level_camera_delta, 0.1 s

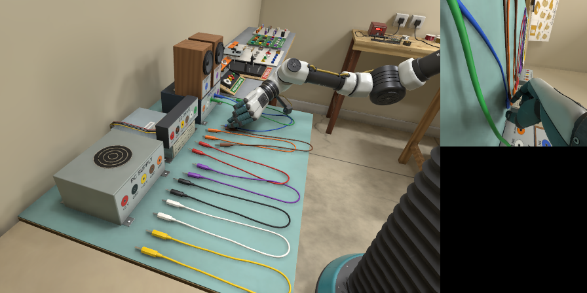R 64 444 748, -82 58 4, -10 -7 -99, 9, tips 15 30 125, 15 66 126, 6 44 74, -10 40 66, -22 39 60. Base. Camera 464, 4 59 81, 100 -6 0

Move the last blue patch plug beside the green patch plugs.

R500509499500501502499t500499500i500498500m500500500r500500500l500500500 B500500500
